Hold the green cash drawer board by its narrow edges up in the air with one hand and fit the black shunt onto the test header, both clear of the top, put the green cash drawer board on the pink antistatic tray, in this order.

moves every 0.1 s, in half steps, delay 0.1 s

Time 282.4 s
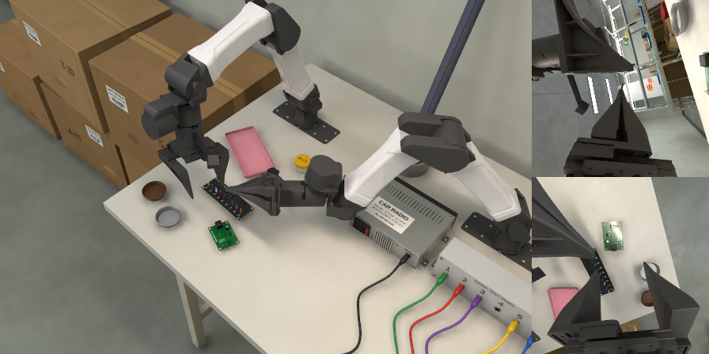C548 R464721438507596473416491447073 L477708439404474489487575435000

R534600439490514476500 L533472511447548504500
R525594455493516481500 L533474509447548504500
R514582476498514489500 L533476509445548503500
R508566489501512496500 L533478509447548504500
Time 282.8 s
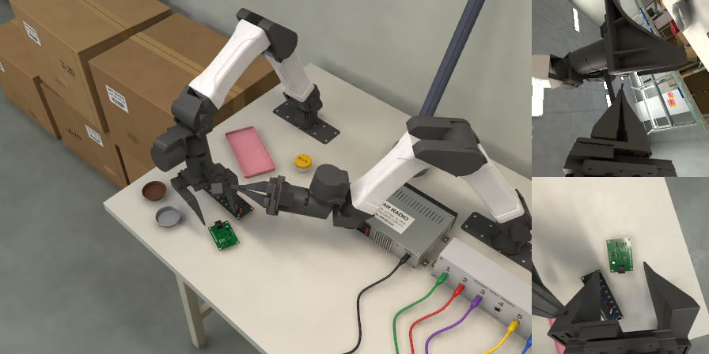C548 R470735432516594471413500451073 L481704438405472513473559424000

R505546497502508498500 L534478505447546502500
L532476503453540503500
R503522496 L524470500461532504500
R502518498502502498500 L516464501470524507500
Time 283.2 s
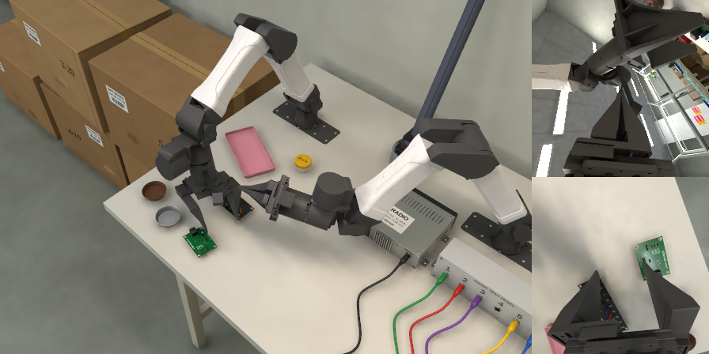C548 R471740431516594471411500454073 L484704437409478535459542419000

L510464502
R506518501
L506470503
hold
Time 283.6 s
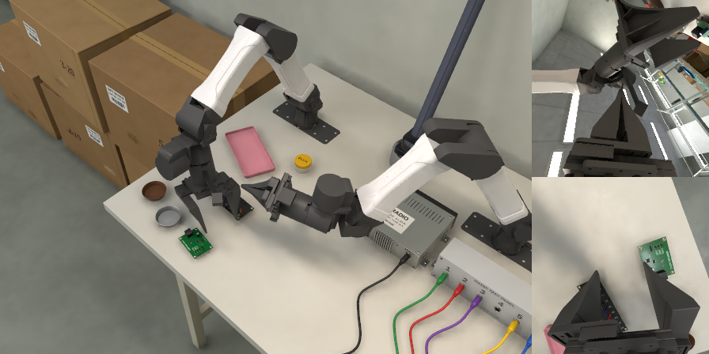C548 R470740431515594470411500454073 L486703437412481543453535419000

R500514502505496497500
R483502503505486493500
R463494502504476488500
R437492488502470490500
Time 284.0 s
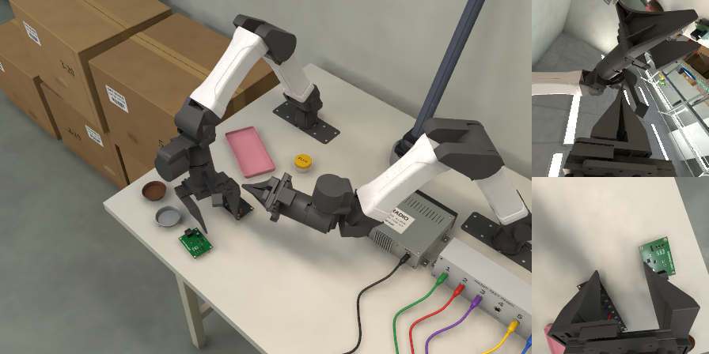C548 R470740431517595472412501453073 L486704437412482544452535419000

R426498482497470491500
R435514486499476494500
R461526490501482492500
R488526498
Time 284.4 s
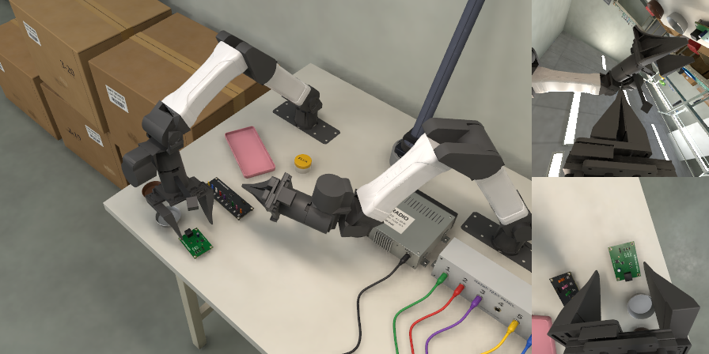C548 R455738426518594471417498444073 L486704437412482544452535419000

R502518502503492492500
R506510503501496494500
hold
hold
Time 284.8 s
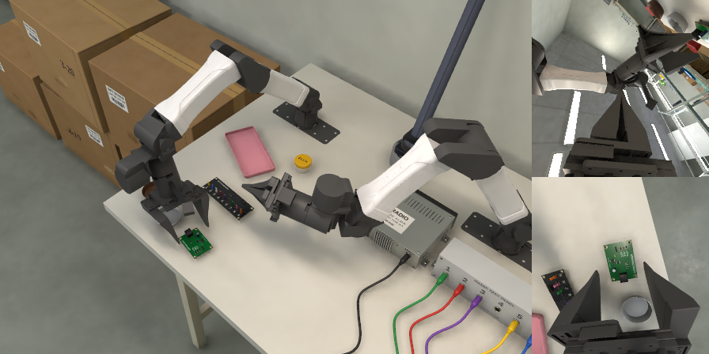C548 R454740426520594473419501441073 L486704437412482544452535419000

R502518498497498495500 L510468500485512506500
R502532498493496495500 L518472501475522504500
R502542498 L524470500463532504500
R504552501 L529466497456538507500
R502550502 L531466495454540507500
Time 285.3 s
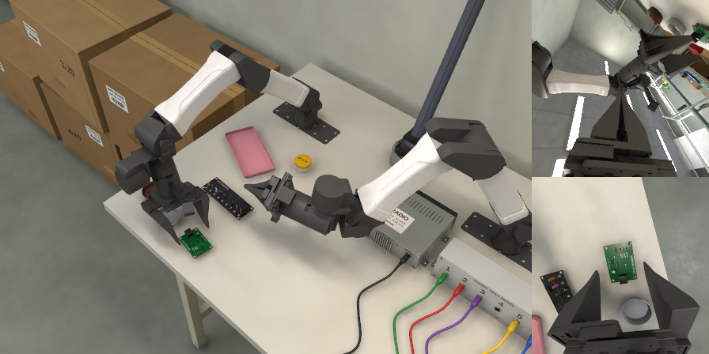C548 R455742426521594472420500441073 L487704437415486550448530420000

R500548502 L535470496454542507500
R500546502 L537472496455540505500
R502542502499500494500 L535472496459538506500
R502536502501500494500 L529470497467530507500
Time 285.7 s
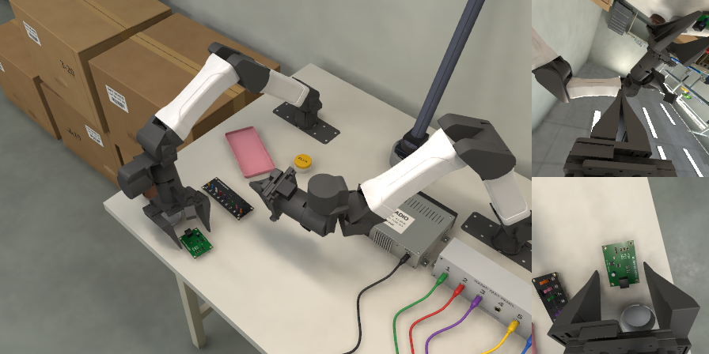C548 R455746426521593471420499440073 L490701436424495565435514425000

R503530505 L521466495474522508500
L515470496
hold
hold
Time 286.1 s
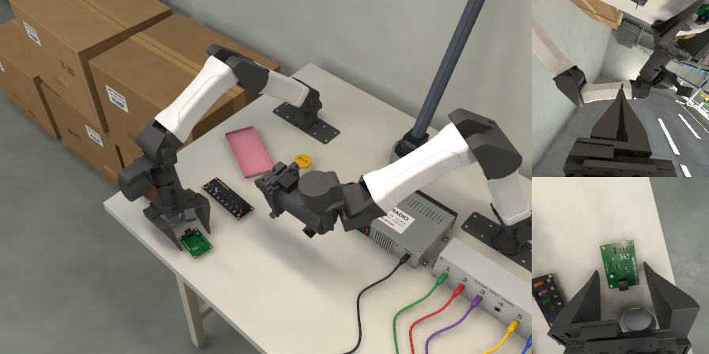C548 R455747426521593471420500440073 L492700435432503573427503432000

hold
R505524505501500494460
R505524505501500494460
R503524505501500494460
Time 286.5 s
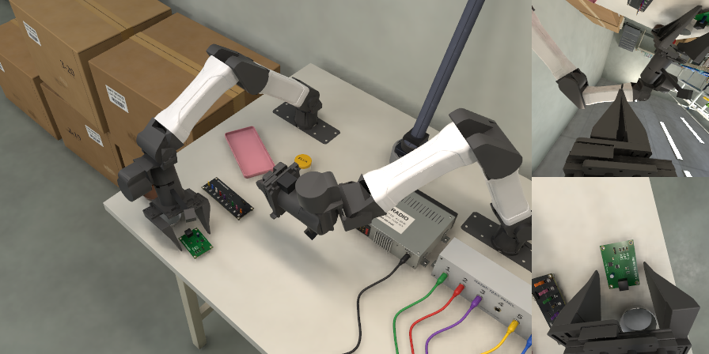C548 R455747426521593471420500440069 L493701435433505574426503433000

R500524502500500498460
R502524502501500496490
R502524502501500496490
R501516504501500496490
R503486505500500498500
R505450507498500500500
R507424507
R509402508496498501500
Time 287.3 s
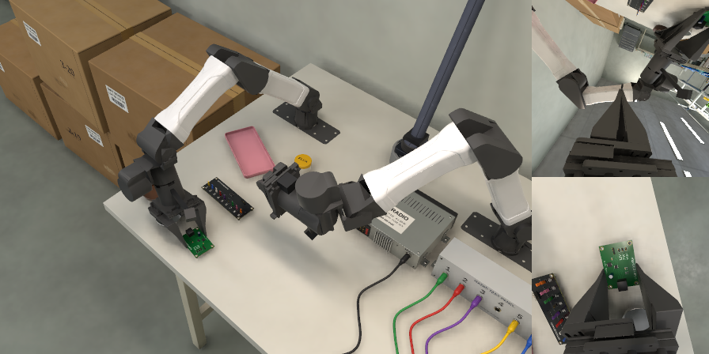C548 R455747426522593471420501440049 L493701435433506574426503433000

R518386517491498505500
R529380531489496506500
R546388552487496506500
R562406571489494504500 L504464499
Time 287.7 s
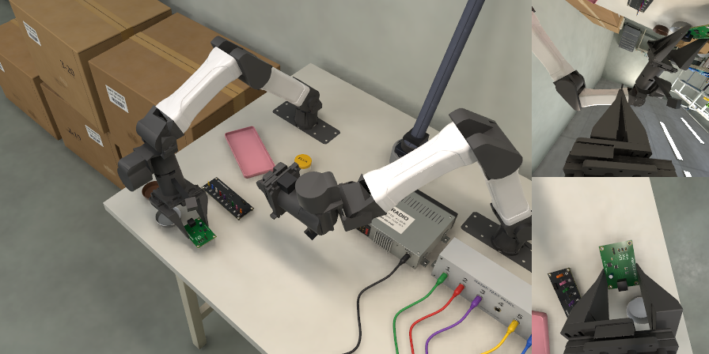C548 R457737428522593471420500440049 L493701435433506574426503433000

R570428580490494500500 L508456511492506513500
R572440582 L509452530485510516500
R573448585492494499500 L489470555483510516500
R575450587492494497500 L464490575484506514500
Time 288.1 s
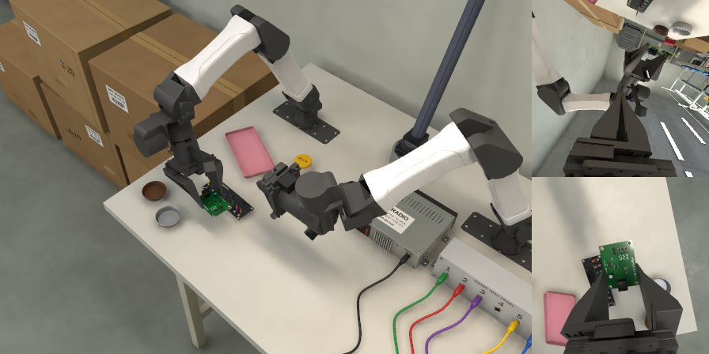C548 R467726440522592469421498439049 L493701436434506575425502434000

R568450580 L447502591490504513500
R560452568492494497500 L437518589495500507500
R550460555 L443538568500498500500
R540468541494496499500 L453542543500496498500
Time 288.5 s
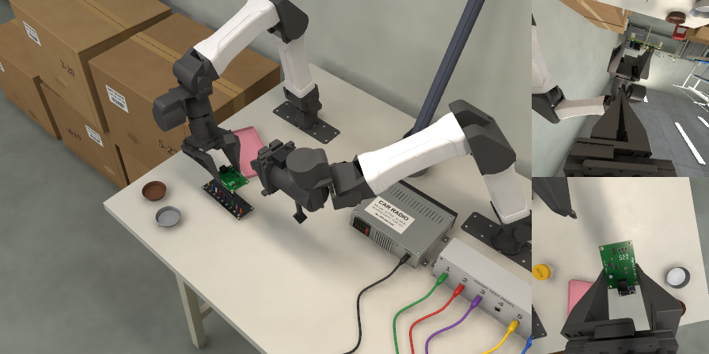C548 R476720452523592468422498438049 L489697448438505578422492438000

L468526523
R520484515 L476504510
hold
hold
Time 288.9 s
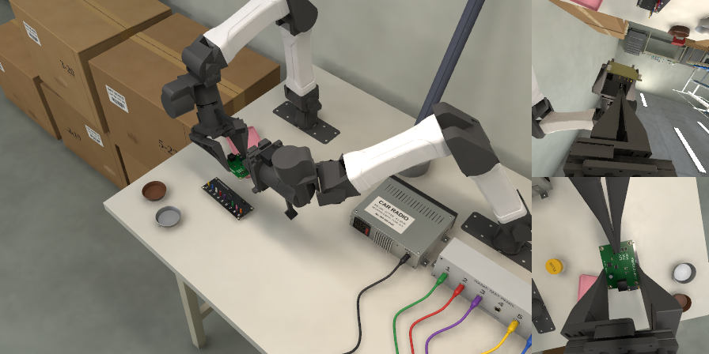C548 R480717457523592467423497437049 L485704454438508578422495438000

L486492502501498504500
hold
hold
R504488501490498496500 L486486498494500515500
R502486498486496496500 L485478495488502524500
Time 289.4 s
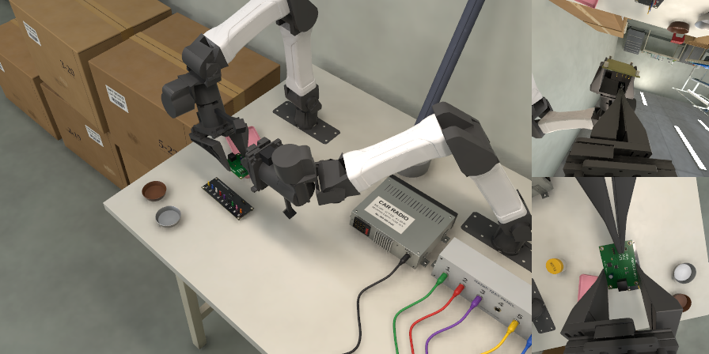C548 R480717457523592468423497437049 L484702454437507577422494437000

R503486496485496495500 L483476495485502528500
R503486496486496496500 L483476495487502528500
R505490497
R504494499
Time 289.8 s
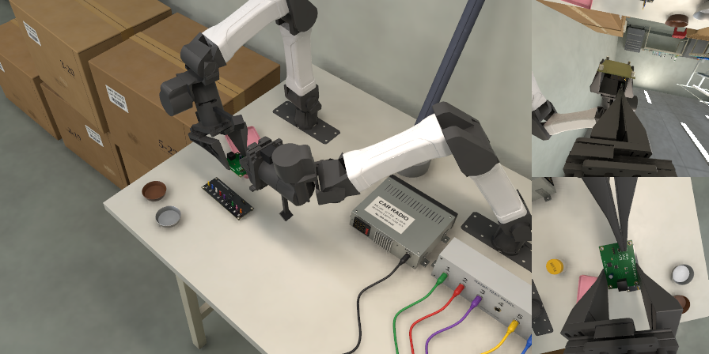C548 R479716457525590464423496436049 L483701453437506577423485438000

hold
L492486501
L492486501499500508500
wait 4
R502492498498504500500 L492488499
R502488498498508500500 L492490499497500506500
R502484498
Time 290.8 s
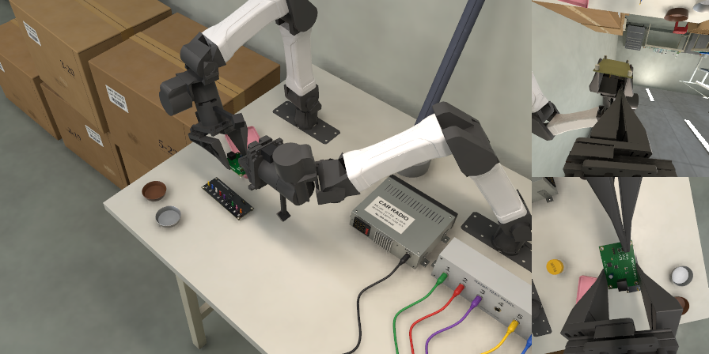C548 R480715457525589463424495436049 L483701453437505577423482438000

R502484498498508502500
L492490499
hold
hold
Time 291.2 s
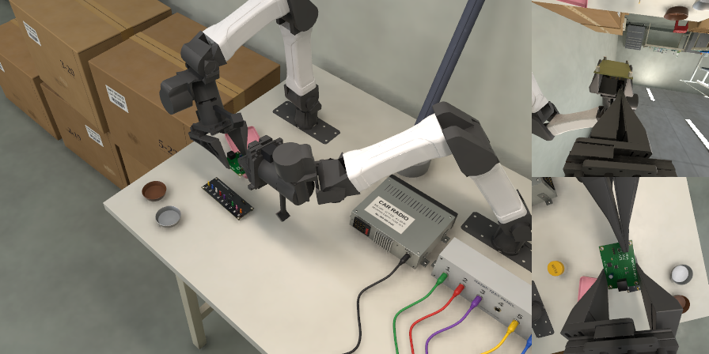C548 R480715456525589463422495437049 L483700453437505577423481439000

hold
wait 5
R504498501 L494496499498500500500
R504502501500500500500 L496500497
L496500497498500498500
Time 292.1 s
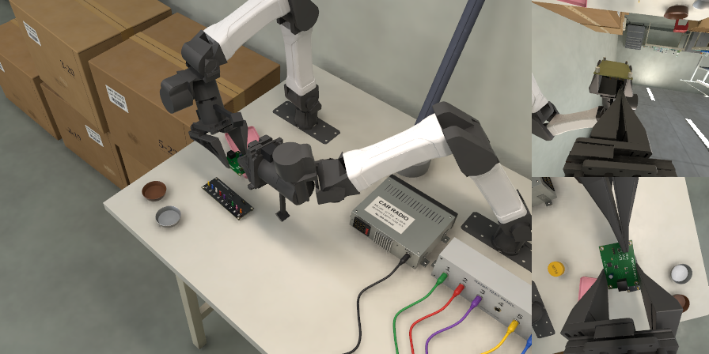C548 R480715456524589463422495438049 L483700453437505577423481439000

L498500500
hold
hold
hold
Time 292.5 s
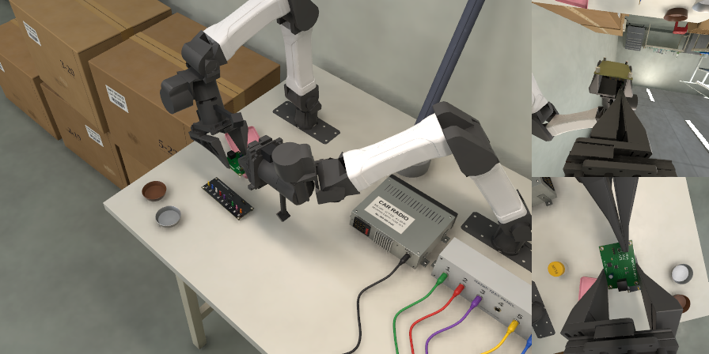C548 R480715456525589463422496438049 L483701453437506577423482439000

L496496499
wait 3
R504498499496496499500 L498500500498500498500
R508498499494494501500 L500502500501500496500
R509498497494492501500 L500504500501500494500
R509498497494490501500 L500504500501500494500
R509498497 L500506500
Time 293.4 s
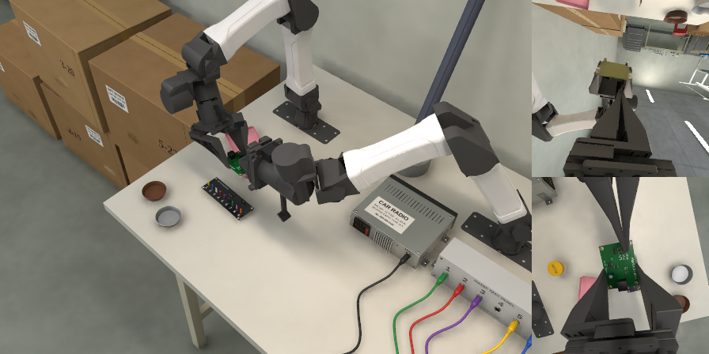C548 R480715456525589463423495437049 L483701453437507577423483439000

R509496497494492501500 L500506500499500494500
L500508500499500492500
R507494495 L500514500
R507490493492496499500 L498520498500500490500
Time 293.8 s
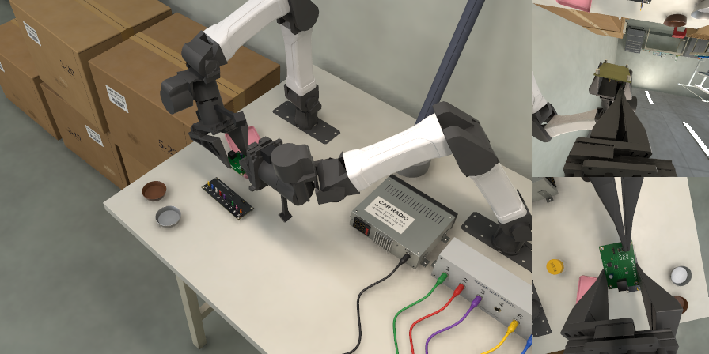C548 R480715457525589463424494435049 L483702453437508577423485439000

R508486491490496498500 L501528496500498488500
R510482487488496498500 L500530500500500486500
R515478484485494495500 L501532506
R519474481483494495500 L502532512500502488500
R522470477481492493500 L503532517
R524466476479492493500 L503532517500504490500
R526464474477492490500 L505532521
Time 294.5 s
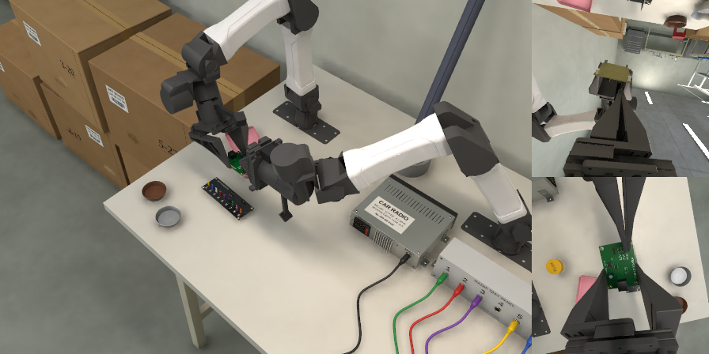C548 R480715456525589462425493434049 L484702454438508578422485439000

R529462472477492490500 L505534521
R529462470475492490500
R531460471 L505538521500504488500
L505542519
R522466477479494493500 L503544509500500486500
R513472484485496495500 L500546498499498484500
R510476487486498496500 L499548494
R508478489488498498500 L497548493499496482500
L497548493
hold
L499548496
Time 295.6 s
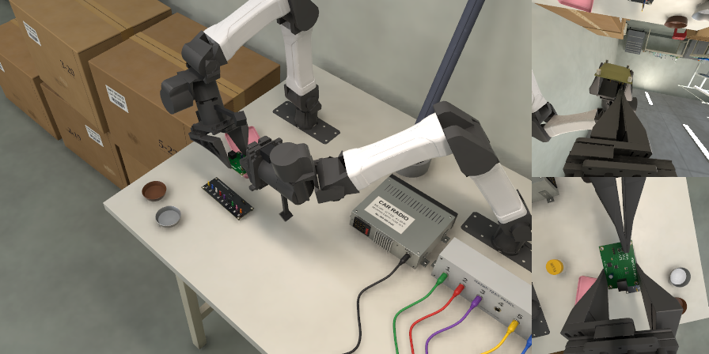C548 R480715456525589462425493434049 L483702453438509578422486439000

R510478489
R510476489 L499552496
R510470485484498497500 L501572492500496476500
R511460482480498497500 L504596488499492465500
R512448476474498496500 L508624485499490455500
R514438474470498495500 L515648484498488447500
R515436472 L515652484499488445500
L517648484498490447500
R515438472470496495500
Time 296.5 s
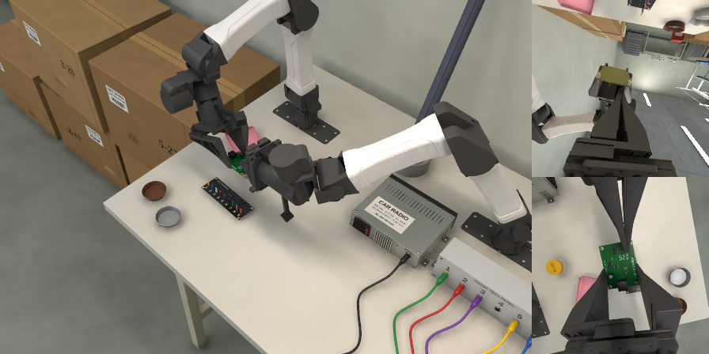C548 R480714456525589461425493434049 L483704453437510577423488438000

R514440474 L514634486497492453500
R511454480478498497500 L508600491499494465500
R510470487484498497500 L501560496499496480500
R507486493492498499500 L496520501499500494500
R504500499498500500500 L492484509499502506500
R504510503502500500500 L492462511500504514500
R501516506506500501500 L490448511501504520500
R501516506 L490444511501504520500
L491448509
R504508503502500500500 L491466505500502514500
R504500501500500500500 L492484501501500508500
R504498501498500500500 L492488501501500506500
hold
hold
L492486501501500506515
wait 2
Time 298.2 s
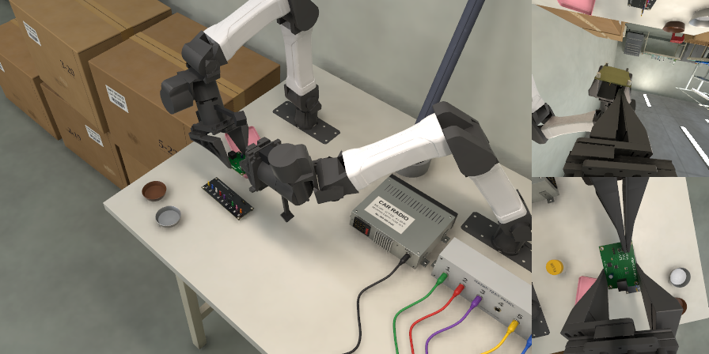C548 R480715456525589462425493434049 L483703453437510577422487438011

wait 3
L501486496499502504500
L512478486500504502500
L526472474
L540464464500506502500
R503502509500502500500 L555456448
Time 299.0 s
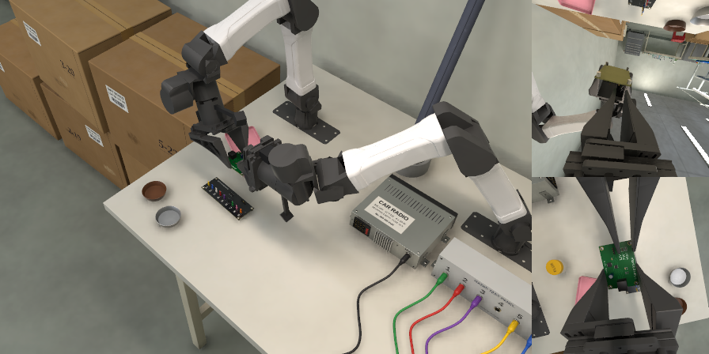C548 R480715456525589462425493434049 L483703453437510577422487439015

R502508527504508503500 L569450438
R502516549505516505500 L576446433500506502500
R502518573507522505500 L580448432
R505520598509528506500 L578454433
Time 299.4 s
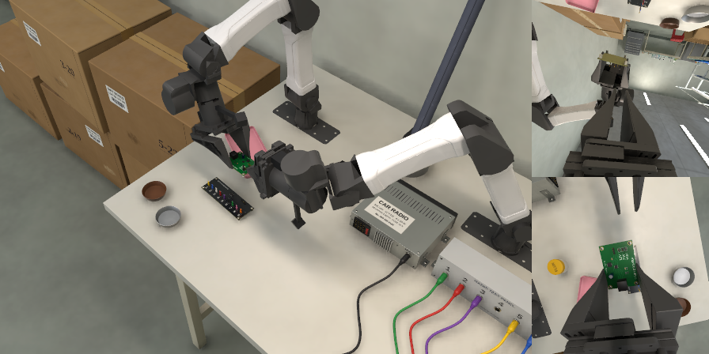C548 R481716458525589462424494436049 L490698444437509577422487438015

R512524617512528504500 L575464439498506500500
R518534628514528502500 L567470450
R519542633516526503500 L554476464500504500500
R516552628514524502500 L542482478
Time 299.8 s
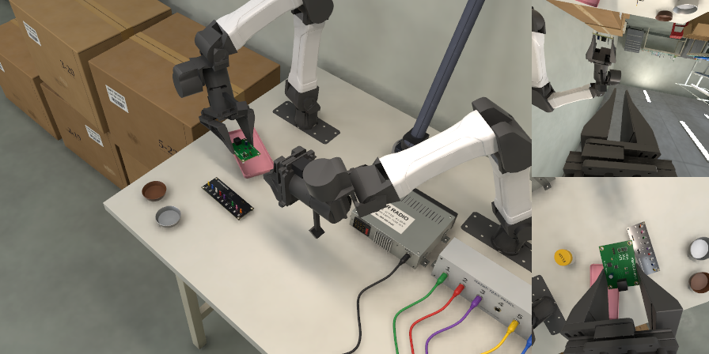C548 R482719474519591463414496448049 L499692433437509577423486438015

R509562619511520506500 L530488491500504500500
R508576599509514506500 L520492499
R506588574506506503500
R506584550504500503500 L514492502500502500500
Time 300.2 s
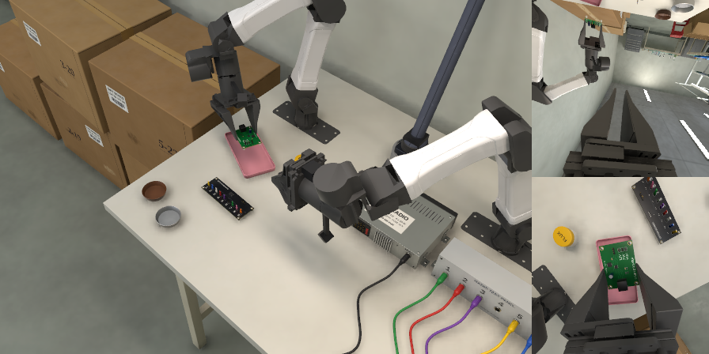C548 R483728492514593465407500463049 L502690430437509577422486438015

R503570533502496502500
R500550522502496500500
R500530514502498500500
hold
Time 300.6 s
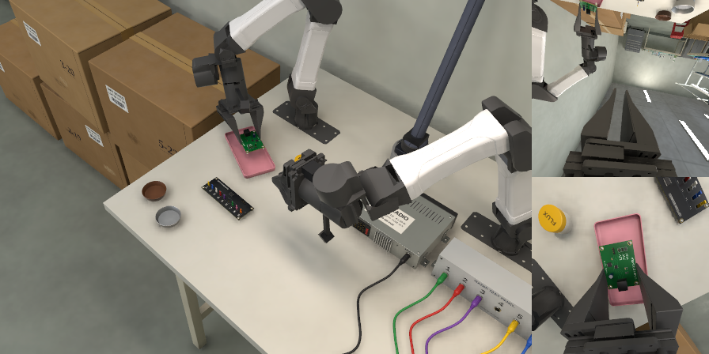C548 R485738498516593466407503464049 L502691430437509577422486439015

R501510506
hold
hold
R495514503503502505500
R488522502506504511500
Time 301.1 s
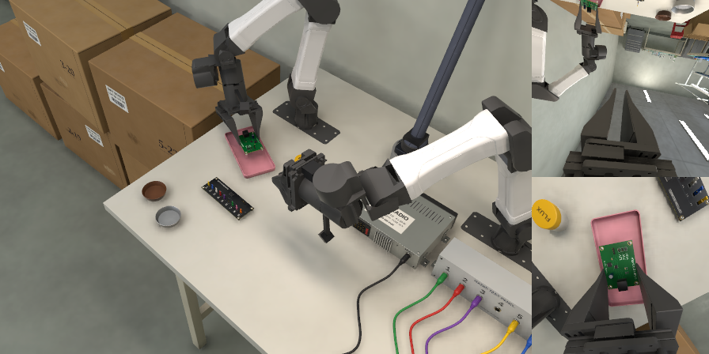C548 R484739499515593466407502464049 L502691430437509577422486439015

R490534500507506509500
R494544499507506505500
R496542499506504503500
R500538500504502501500
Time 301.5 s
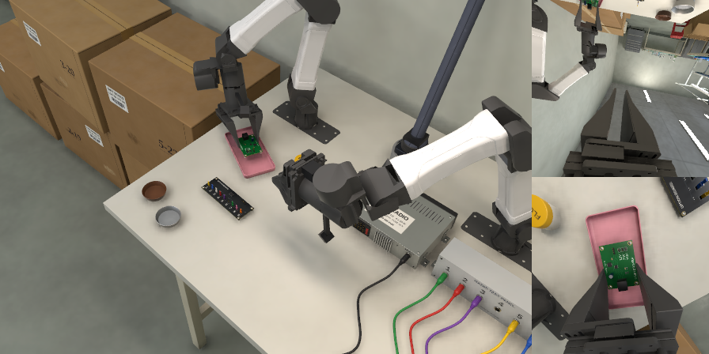C548 R484742498512594467406500465049 L502691430437509577422486439015

R502534502502502498500
R504528503
R504520503503500496500
hold
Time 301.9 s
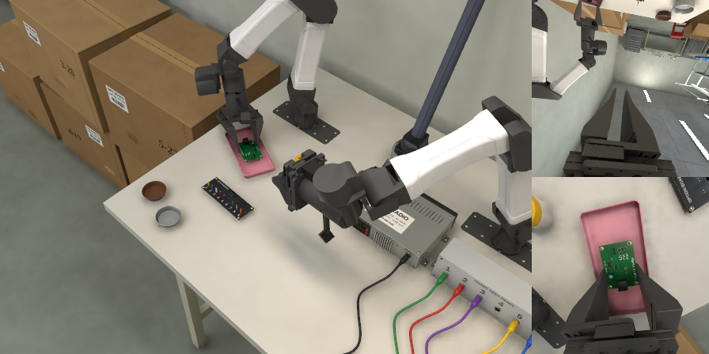C548 R484746498512594467406500466049 L502691430437509577422486439015

hold
hold
R504506503502500500500
R504500503500500500510
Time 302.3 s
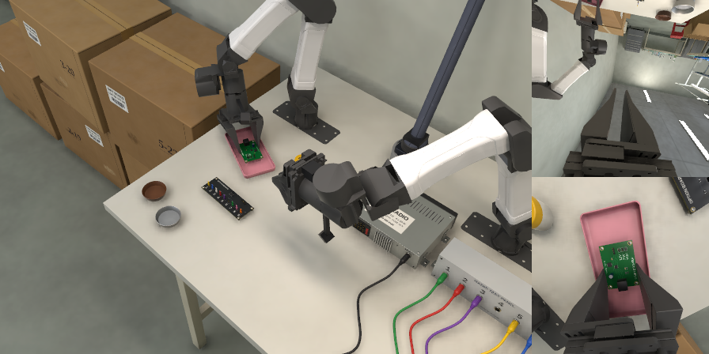C548 R484746498513593467406501466049 L502691430437509577422486439015

R504500503500500502506
hold
R504500501
R504498501500498500507
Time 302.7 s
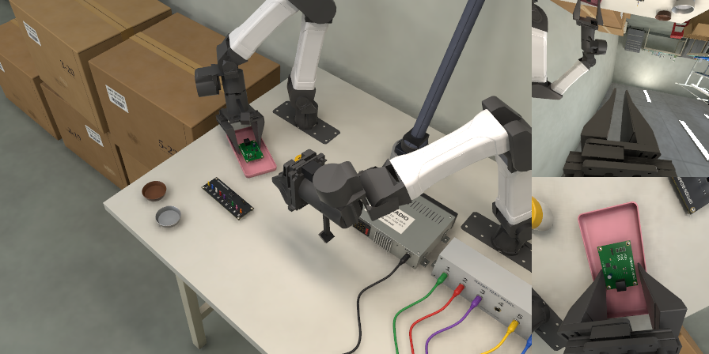C548 R484746498513593466406501466055 L502691430437509577422486439015

R508484501
R512466502500500498500
R514444502501500496500
R514426504501498496513
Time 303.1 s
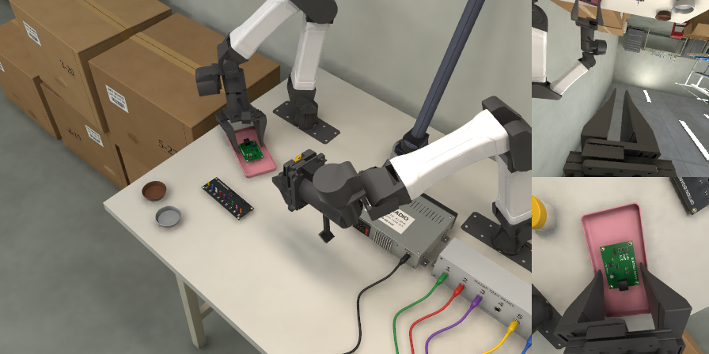C548 R485745498514593467406502466062 L502691430437509577422486439015

R510408504
R512400502
R514400502501500496500
R514408504500500498500
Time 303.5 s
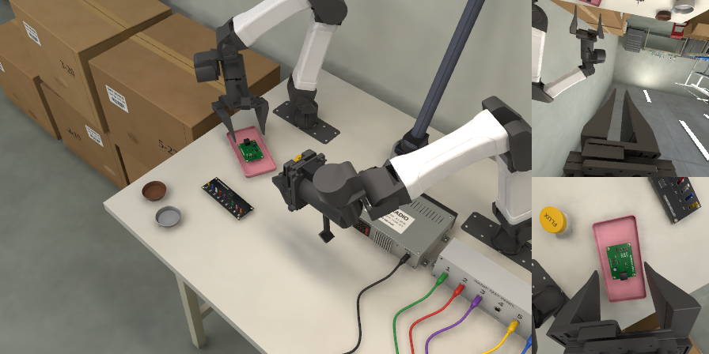C548 R484733498512593466406500466075 L502691430437509577422486439015

R512424504500500498500
R508442503500500500500
R504462503
R500478502500500502500
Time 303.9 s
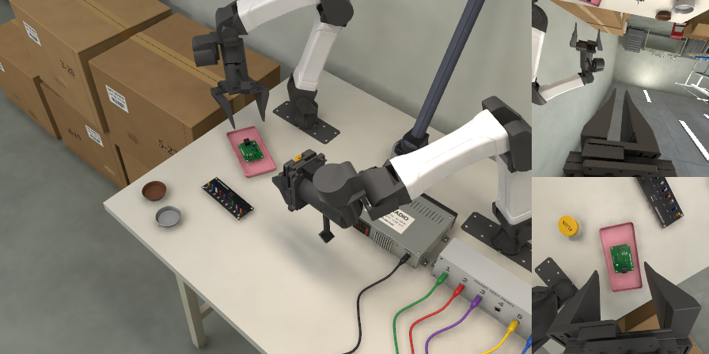C548 R485722498512593466406500466075 L502691430437509577422486439015

R498486502
hold
hold
hold
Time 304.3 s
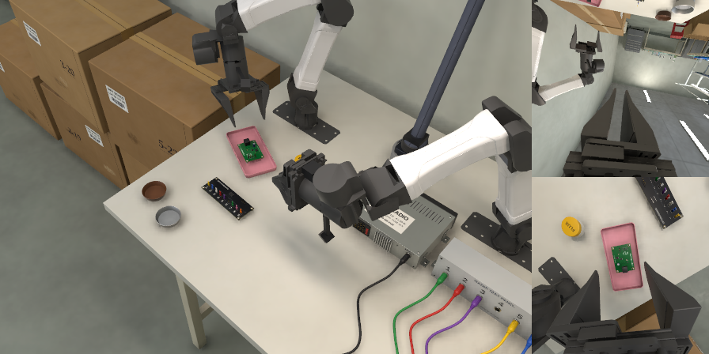C548 R485721498512593466406500466075 L502691430437509577422486439015

hold
hold
hold
hold
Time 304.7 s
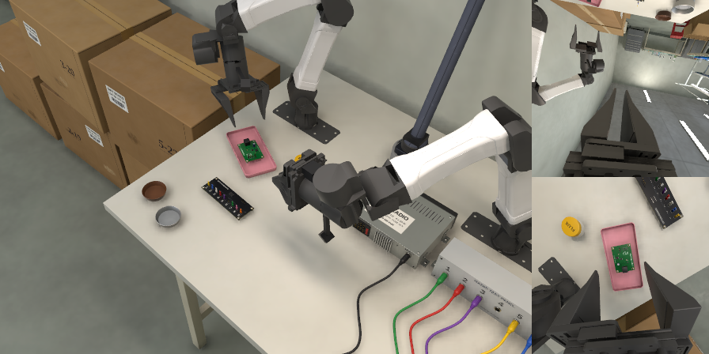C548 R485721498512593466406500466075 L502691430437509577422486439015

hold
hold
hold
hold
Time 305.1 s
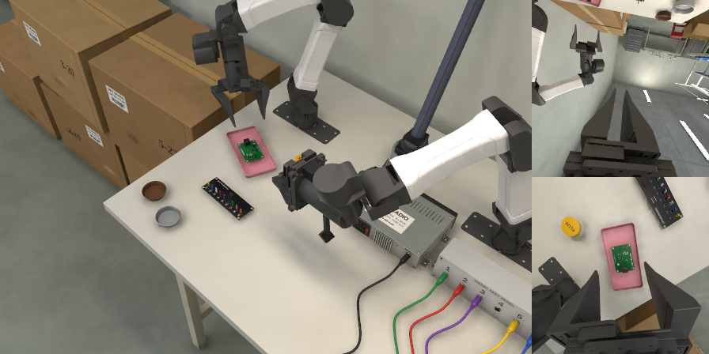C548 R485721498512593466406500466075 L502691430437509577422486439015

done
